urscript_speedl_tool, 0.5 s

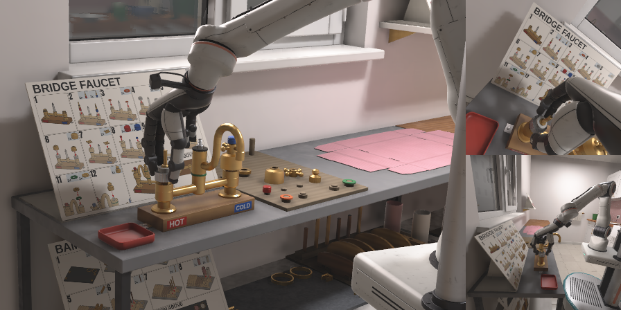R -116 443 1515, -1 100 -2, -53 1 85, 41, tips 22 35 177, 33 98 178, 9 98 178, -14 57 94, -30 56 84. Base. Camera 559, 1 26 97, 100 -4 0

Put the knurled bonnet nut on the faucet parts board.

speedl(in_tool([-0.001, -0.002, 0.000, -0.01, -0.01, 1.23]), a=5)
rq_move(178)
set_thumb([0.000, 0.000, 0.000])
set_index([0.000, 0.000, 0.000])
set_middle([0.000, 0.000, 0.000])
set_ring([0.000, 0.000, 0.000])
set_little([0.000, 0.000, 0.000])
set_base([0.000, 0.000, 0.000])
